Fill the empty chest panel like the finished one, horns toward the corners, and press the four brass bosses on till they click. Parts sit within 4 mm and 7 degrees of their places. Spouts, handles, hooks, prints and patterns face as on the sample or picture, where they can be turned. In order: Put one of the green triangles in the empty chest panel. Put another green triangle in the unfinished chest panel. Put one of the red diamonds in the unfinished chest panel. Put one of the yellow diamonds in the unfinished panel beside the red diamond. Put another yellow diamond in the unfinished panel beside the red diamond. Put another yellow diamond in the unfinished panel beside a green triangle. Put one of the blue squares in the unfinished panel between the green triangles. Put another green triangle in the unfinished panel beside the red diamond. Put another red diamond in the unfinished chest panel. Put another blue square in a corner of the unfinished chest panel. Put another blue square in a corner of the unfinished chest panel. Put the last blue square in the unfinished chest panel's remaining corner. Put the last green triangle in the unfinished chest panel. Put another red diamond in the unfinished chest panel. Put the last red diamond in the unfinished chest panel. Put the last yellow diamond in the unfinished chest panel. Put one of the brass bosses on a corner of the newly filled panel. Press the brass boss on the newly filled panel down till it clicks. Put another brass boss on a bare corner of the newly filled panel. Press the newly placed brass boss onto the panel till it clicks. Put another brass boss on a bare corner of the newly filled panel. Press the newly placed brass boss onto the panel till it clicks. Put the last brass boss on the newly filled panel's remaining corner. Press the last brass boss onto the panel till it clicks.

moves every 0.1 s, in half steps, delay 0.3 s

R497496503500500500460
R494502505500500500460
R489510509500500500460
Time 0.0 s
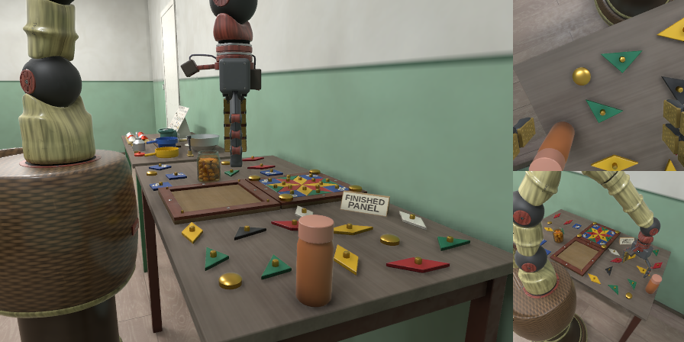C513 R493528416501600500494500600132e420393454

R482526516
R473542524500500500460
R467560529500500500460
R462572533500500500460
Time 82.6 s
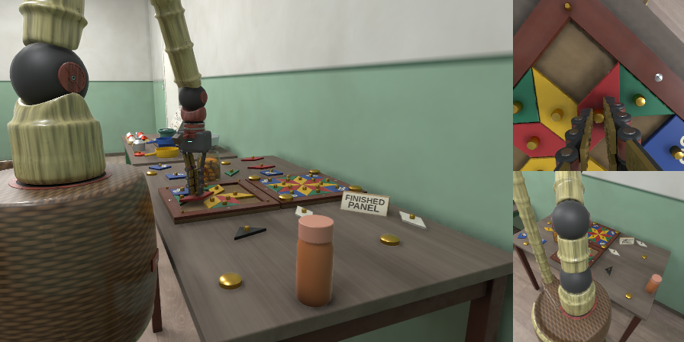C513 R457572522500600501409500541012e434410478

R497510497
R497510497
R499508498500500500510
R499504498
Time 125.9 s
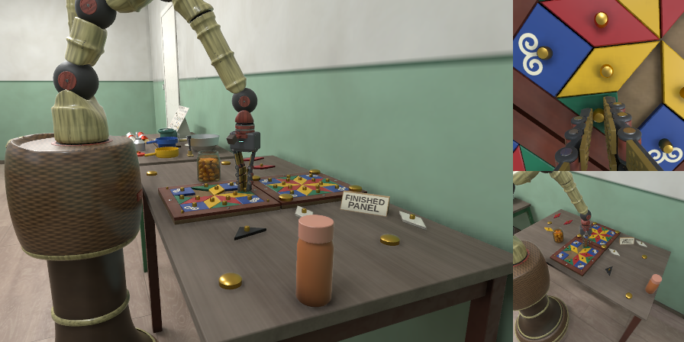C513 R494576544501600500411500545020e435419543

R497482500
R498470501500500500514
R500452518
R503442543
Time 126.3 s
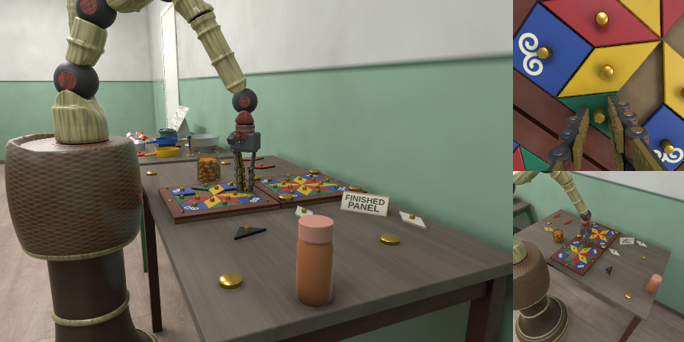C513 R494575544501600500411500546022e434419543

R508448573
R510466594
R512482606
R514490607
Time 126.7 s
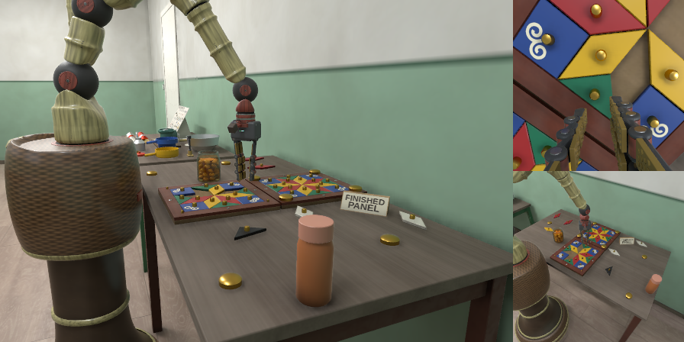C513 R495565552501600500411501545034e429413548

R512496606
R511498604
R511496604
R509496606
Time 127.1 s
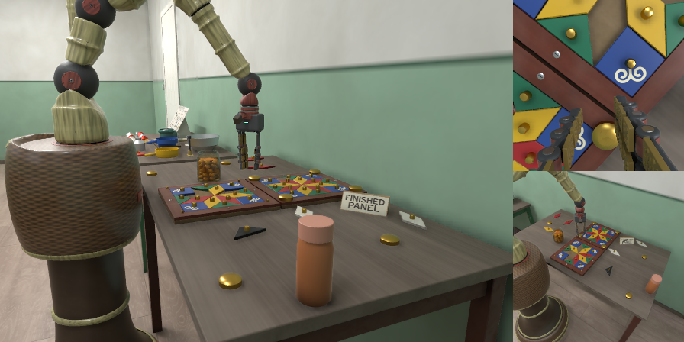C513 R498563575500600500411500546036e430415559

R512496606
R511498604
R512498606
R512496606
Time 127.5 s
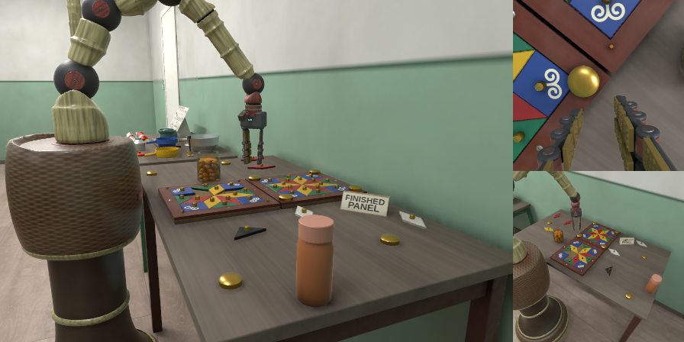C513 R502563600500600500411500545036e432419571

R511498607
R509496606
R511498604
R514500604
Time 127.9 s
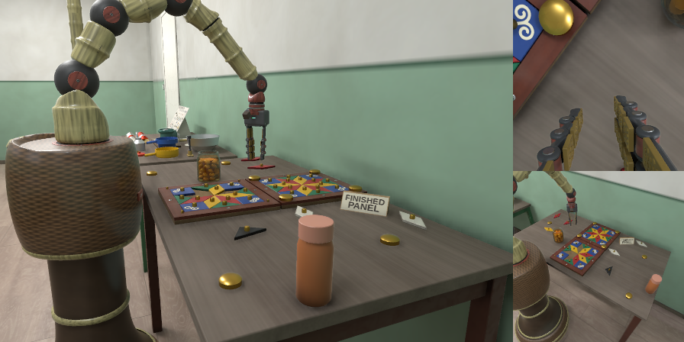C513 R505563623500600500411500546036e434425582

R511512601
R509522596
R506536574
R505542549
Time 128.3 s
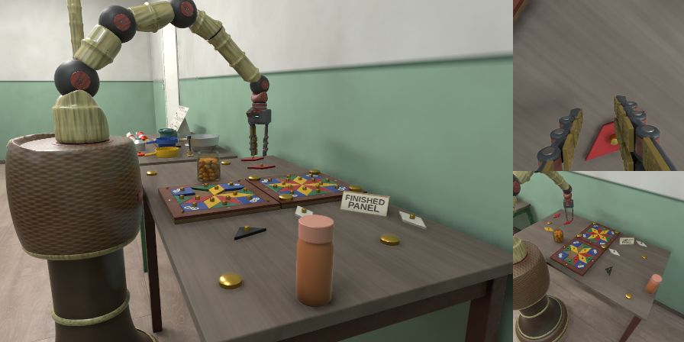C513 R508565645500600500411500545036e436434594

R501538520
R500524506
R497510497
hold
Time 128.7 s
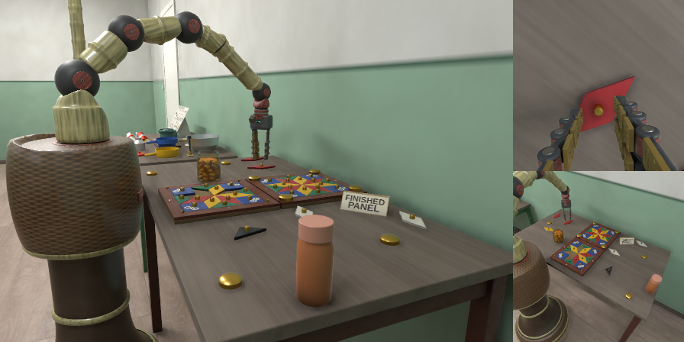C513 R509573655500600500411500545036e438444601

R499496498
hold
R499498498
R500504497
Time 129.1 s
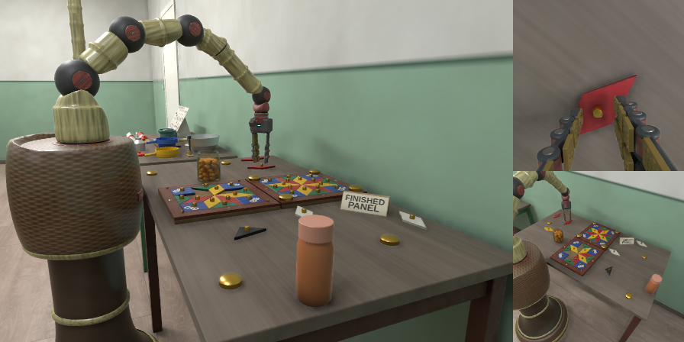C513 R509575655500600501411500545036e439445602

R500512497500500500481
R500514497
R499510498
R497504497
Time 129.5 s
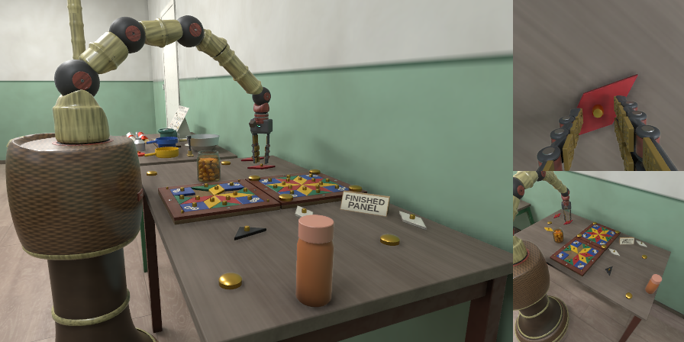C513 R509576655500600501411500545036e439447602

hold
hold
R497496497500500500478
hold
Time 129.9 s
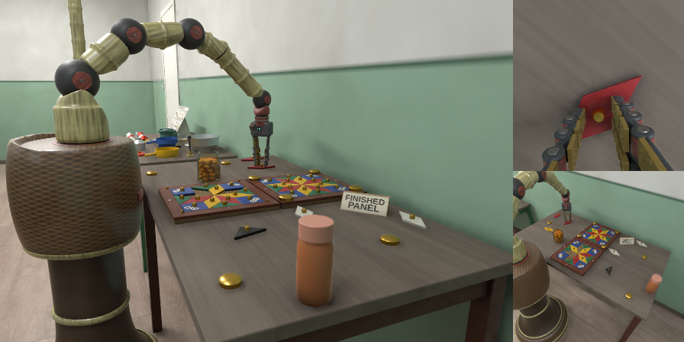C513 R510578655500600501411500545018e440448602

hold
hold
R499494498
R499482498
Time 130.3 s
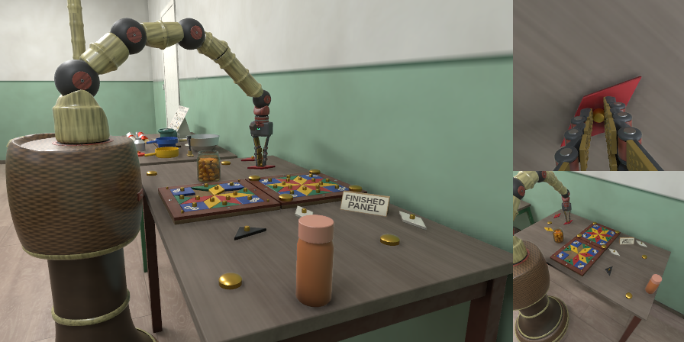C513 R509579654500600500411500545012e440448602

R497464497
R496436495502502499500
R495412491
R491396481500504500500
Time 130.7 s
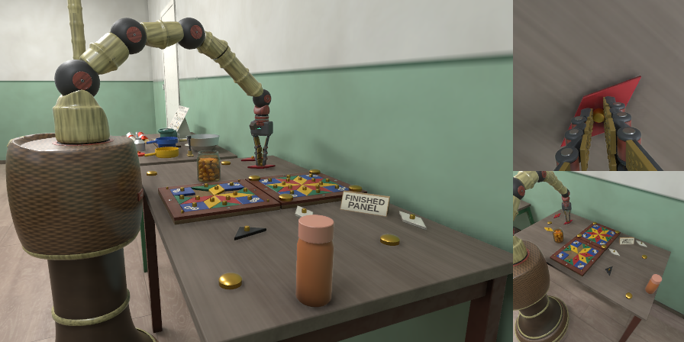C513 R510576654500600500411500545012e439446602

R484394469498508501500
R477402452498514501500
R469414434498518501500
R461438415498522501500
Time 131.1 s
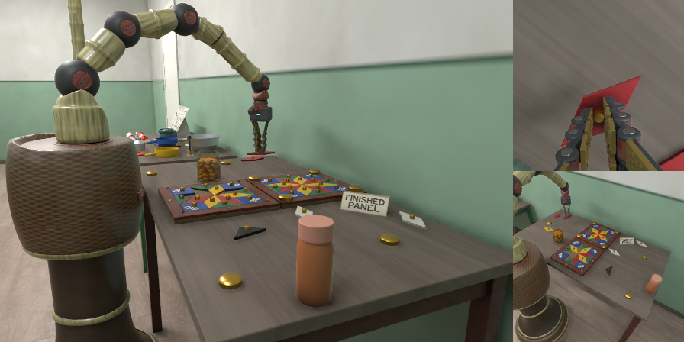C513 R508557651501600501413500548012e434432597

R454460405498524501500
R451482397498526501500
R452490396498528501500
R451496394498528501500
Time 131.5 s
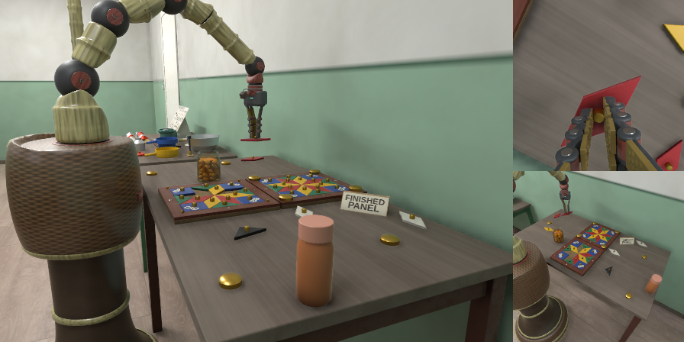C513 R499543633501600501422500563012e425417586

R449498396498528501500
R449498396498528501500
R451496397498526501500
R451496397498526501500
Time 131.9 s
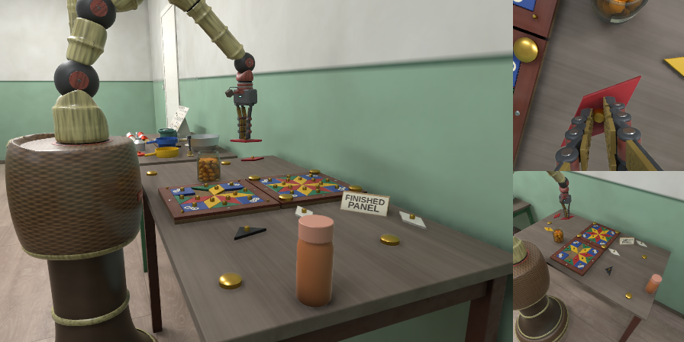C513 R490543614501600501434500575012e417407574

R452496396498528501500
R451498394498528501500
R451496394498528501500
R449496396498528501500
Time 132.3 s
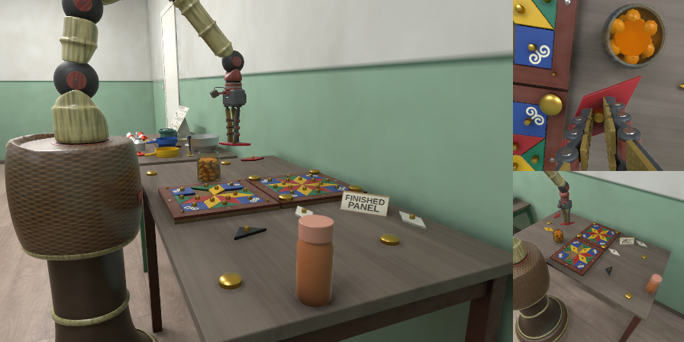C513 R479543590501600501453500588012e409400563

R451498397498526501500e473480460
R452504396497526500500
R453512397497526500500
R454532405498526501500
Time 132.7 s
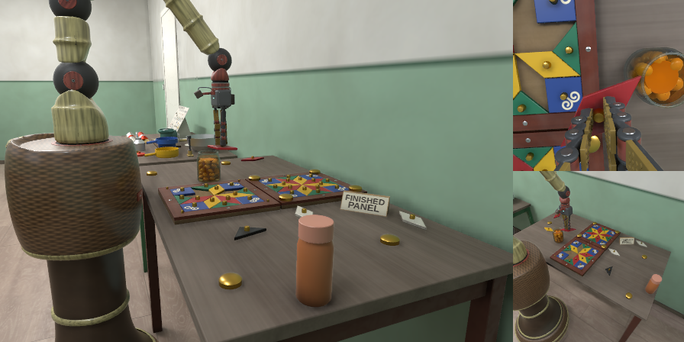C513 R468543569501600501471499596012e401396553

R461552415498522501500
R469576434497518500500
R478590453497512500500
R486588472497506500500
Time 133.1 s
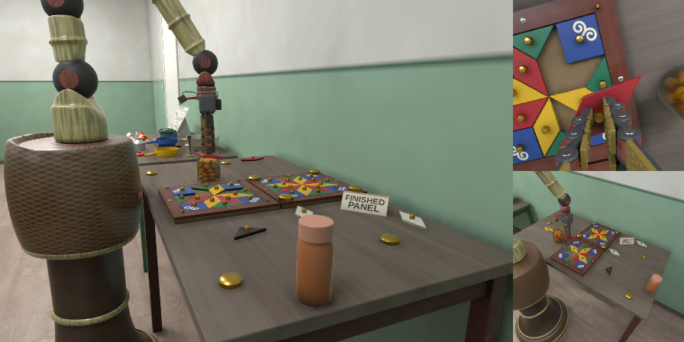C513 R460549552500600501486499599012e399395546

R493576485499502498500
R495554494
R496532495
R497512497
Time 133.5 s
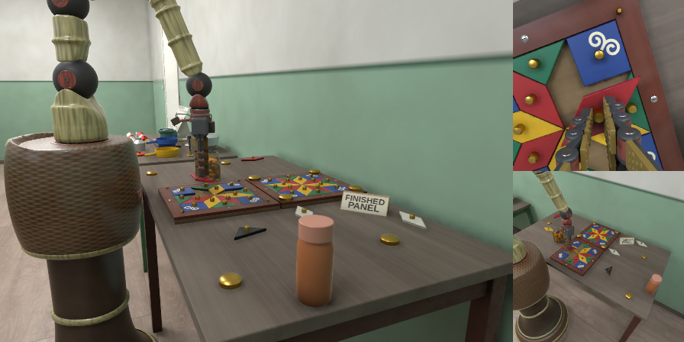C513 R457569546500600500493500600012e412404544

R499502498
hold
hold
R500500500
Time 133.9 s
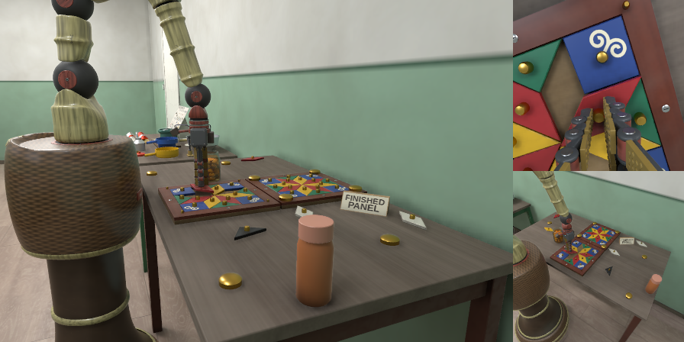C513 R457572545501600500492500600012e415407544

R500504500
R499508498
R499510498
R497510497
R497508497500502500510
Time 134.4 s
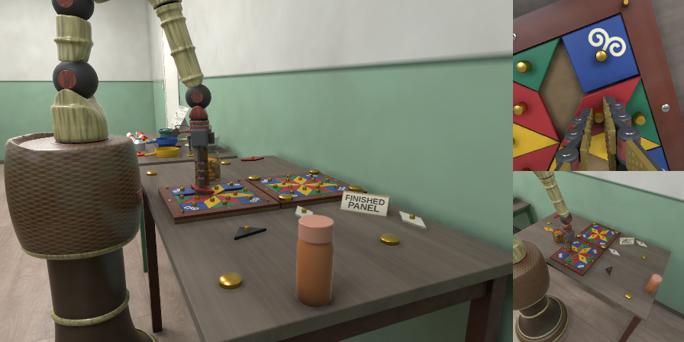C513 R457573546501600500492500600012e416408544

R499504498
hold
hold
hold
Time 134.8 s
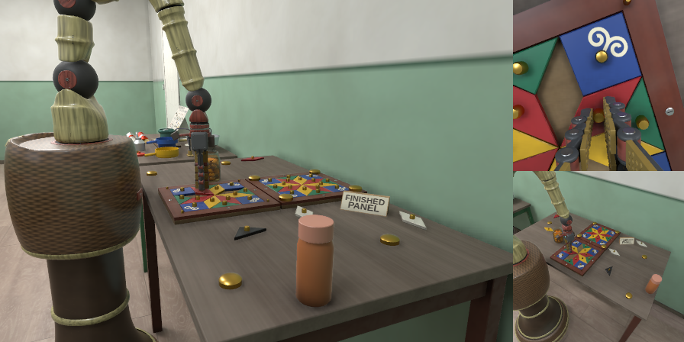C513 R457576546501600500493500600012e418409544

hold
R499494498
R497482497
R499466498500498500514
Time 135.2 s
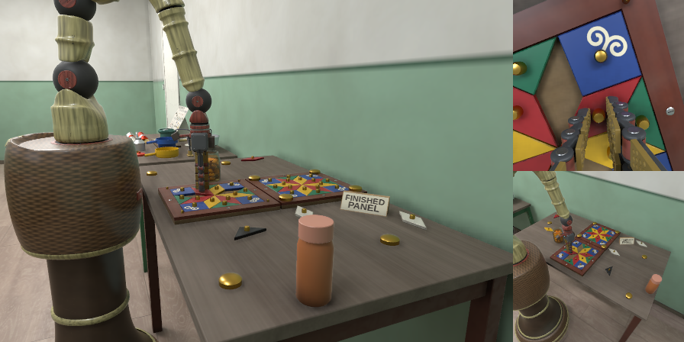C513 R457576546501600500493500600022e418410545

R500440503
R501420510
R505404524
R508404543
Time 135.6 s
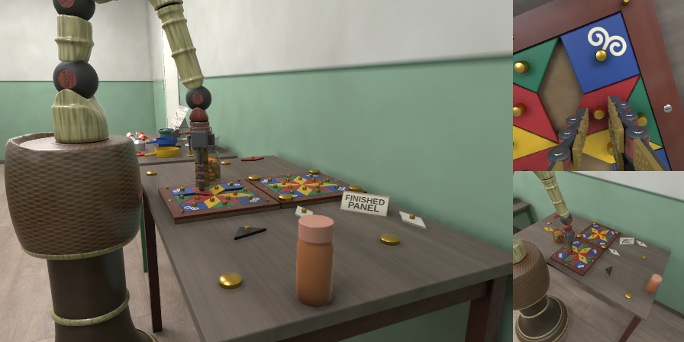C513 R457571546501600500492500600029e413405545

R517418565
R522438584
R527462598
R528480606
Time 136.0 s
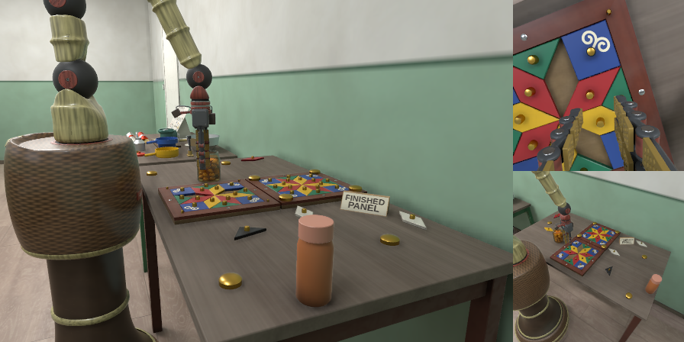C513 R459553552501600500492501600036e400396547

R525492608
R525496608
R525498608
R526498607
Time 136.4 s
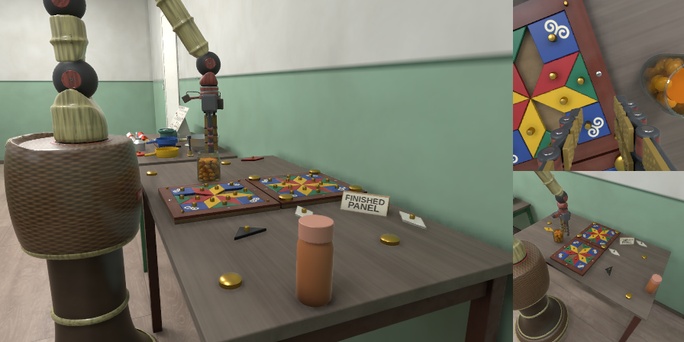C513 R465546573501600499492501600036e401396556

R526498607
R525498608
R525498608
R525498608
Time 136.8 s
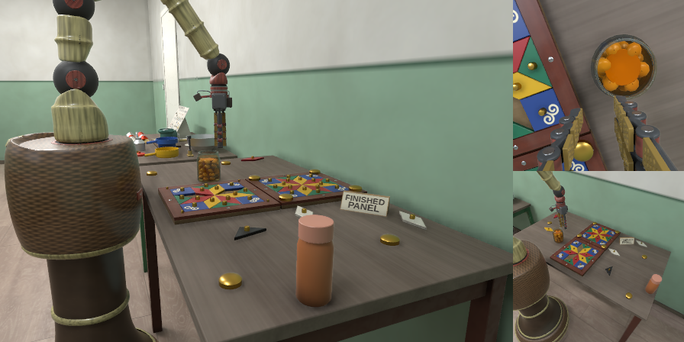C513 R471546595500600499492501600036e407400566

R526498607
R526498607
R526498607
R526496607
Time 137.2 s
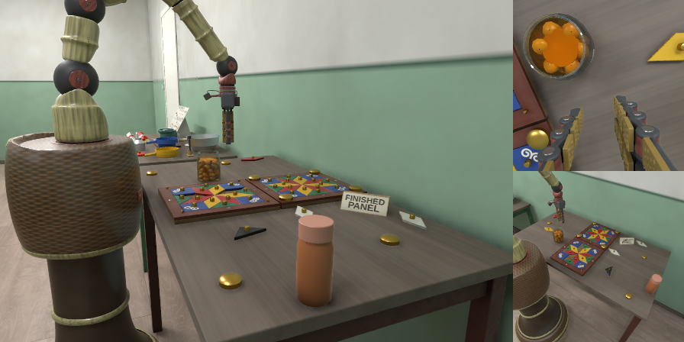C513 R478546621500600499492501600036e413406578

R525496605
R525496605
R525498605
R525498605
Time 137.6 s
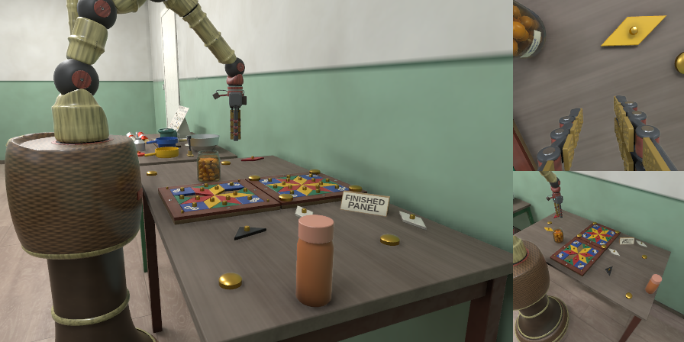C513 R484546644500600499492501600036e418414590

R526496607
R526496607
R527502604
R524510601
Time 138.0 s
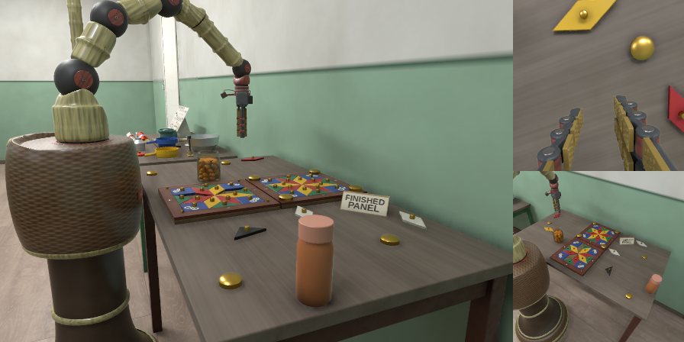C513 R489546663500600499492501600036e423425603

R522530595
R519550586503502497500
R515574566
R512586548
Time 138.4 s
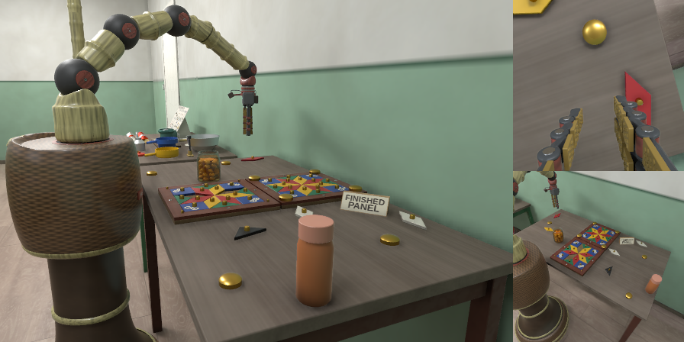C513 R496549688500600499492501600036e428443616

R505586524
R502572509
R500550500
R497530497
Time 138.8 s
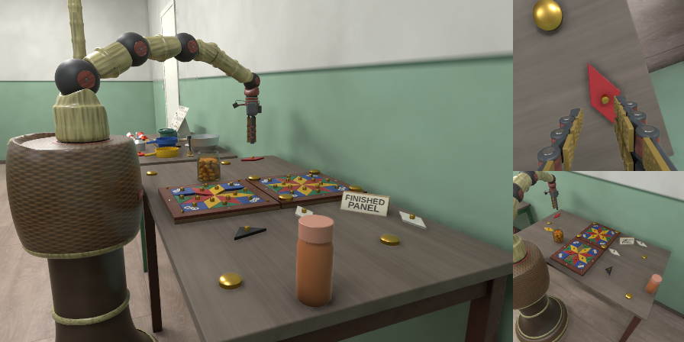C513 R499566700500600499493501600036e432465624

R497512497
hold
hold
hold
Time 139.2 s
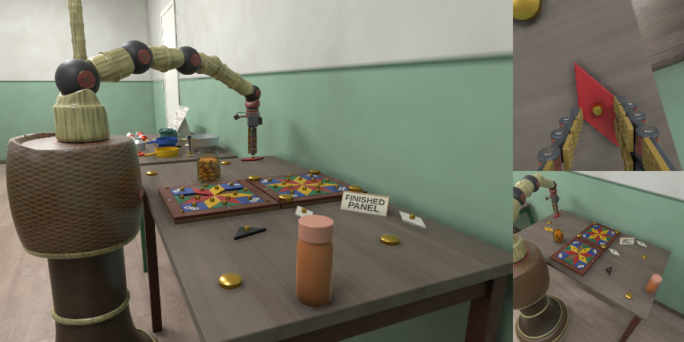C513 R499574701500600500493500600036e432470625

hold
hold
R495494494
R495494491
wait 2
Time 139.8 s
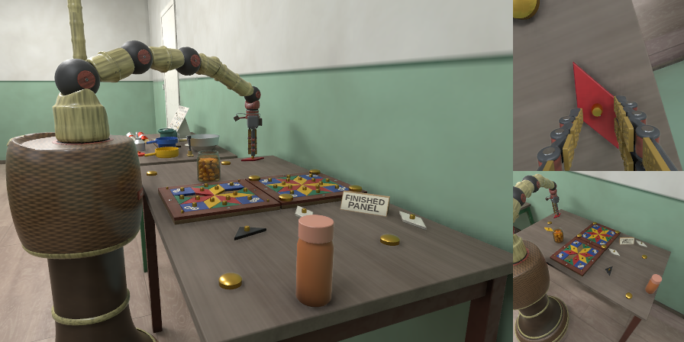C513 R499575700501600500493500600036e432470625

hold
R496504498
R496512498500500500482
R496514495
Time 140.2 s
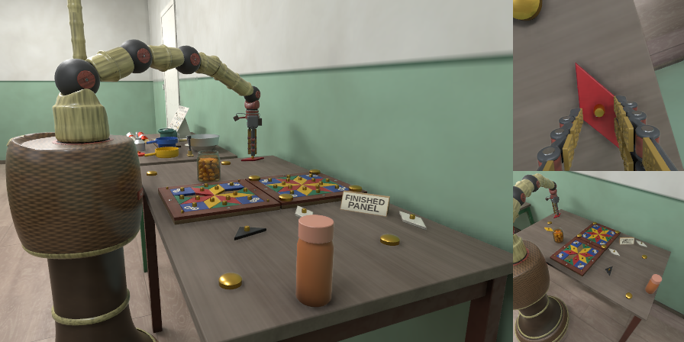C513 R499575700501600500493500600036e432469625

R497510497
hold
R496498495
hold
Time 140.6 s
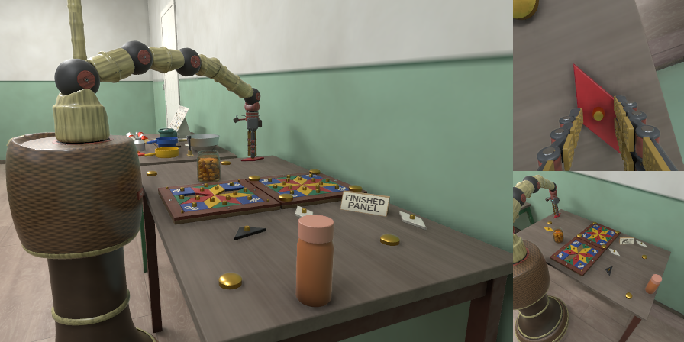C513 R499578700500600500493500600036e432472625

R496496495500500500480
R497496497
hold
hold
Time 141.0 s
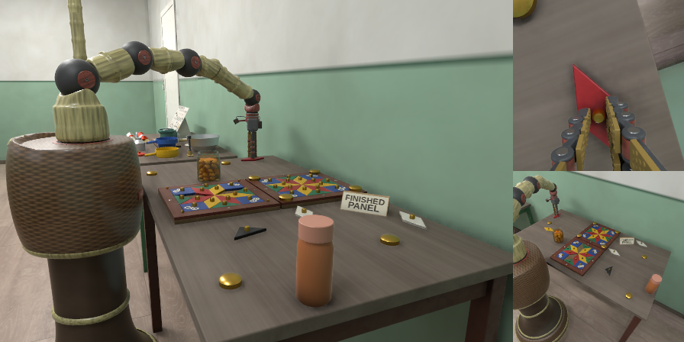C513 R499578700500600500493500600015e432472625

hold
hold
R496494495
R496482495
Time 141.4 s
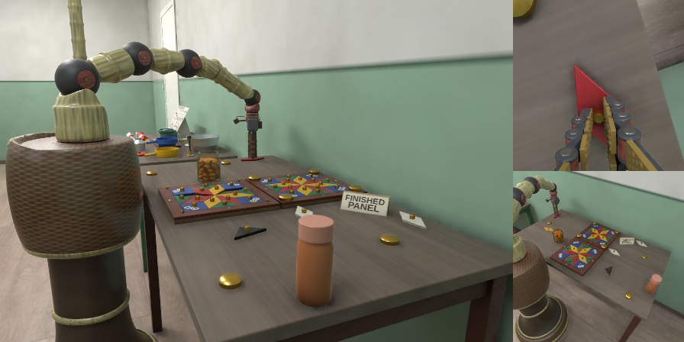C513 R499578700500600500493500600012e432472625

R496464495
R498434494
R495414488
R496398477500498500500
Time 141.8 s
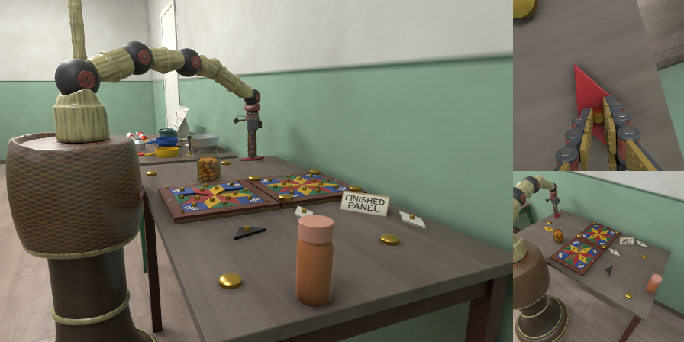C513 R499575700501600500493500600012e432470625

R494396463
R493402443500496500500
R490416427
R487440408498496501500
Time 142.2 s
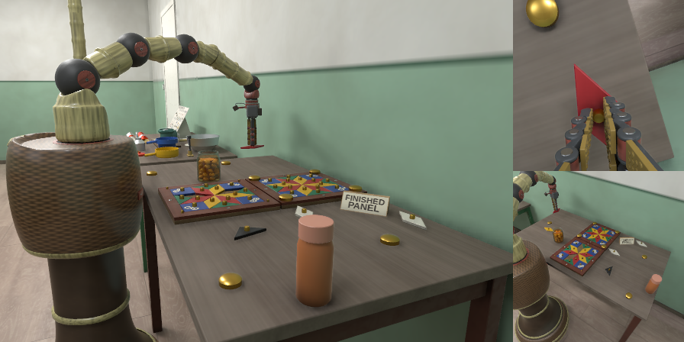C513 R498554695501600501492499600012e430454620

R486462396498494501500
R488482389498494501500
R487492387498494501500
R487496387498494501500
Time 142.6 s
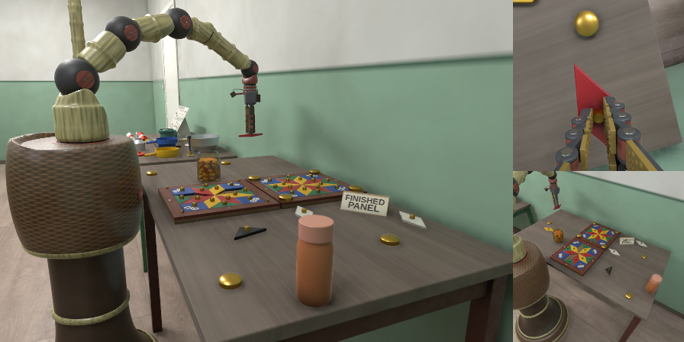C513 R496544678501600501489499599012e426433609

R487496387498494501500
R485496388498494501500
R485496388498494501500
R487496387497494500500
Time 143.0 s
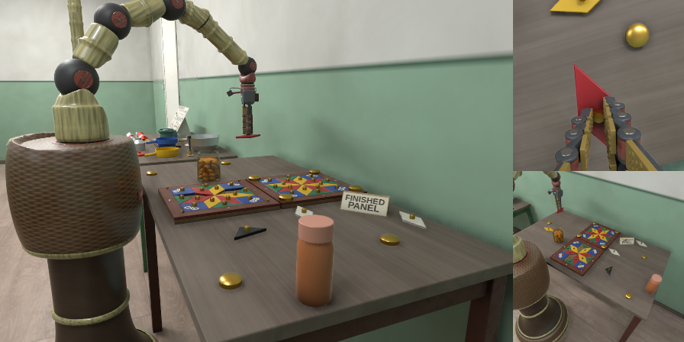C513 R494544655501600501484499599012e423420596

R487496387497494500500
R485496388498494501500
R487496390500494500500
R487496387
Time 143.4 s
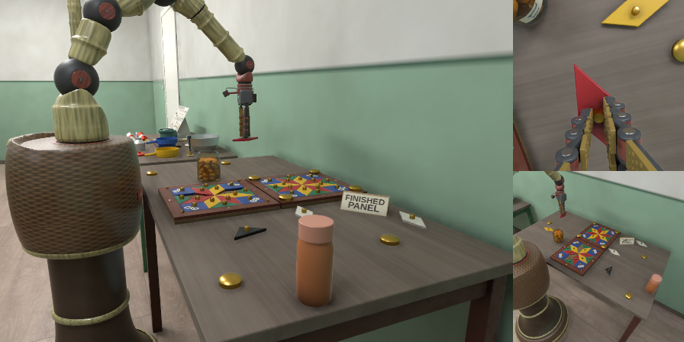C513 R491544629501600501480499598012e420412583

R487496387497494500500
R487496387497494500500
R487496390497494500500
R487496390500494500500
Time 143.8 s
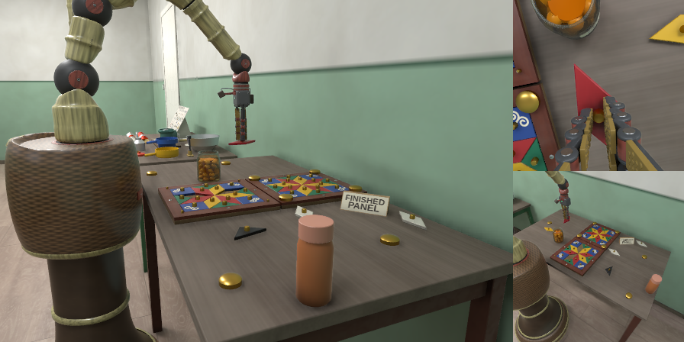C513 R488544609501600501476499597012e417406571

R487496387498494501500
R487496387498494501500
R487498387497494500500
R487502390497494500500
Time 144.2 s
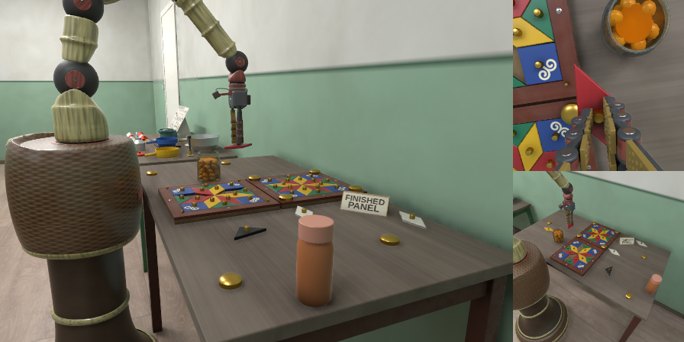C513 R485544583501600501472499596012e413402560

R487510390497494500500
R489528396497494500500
R490548406
R491572426498496501500
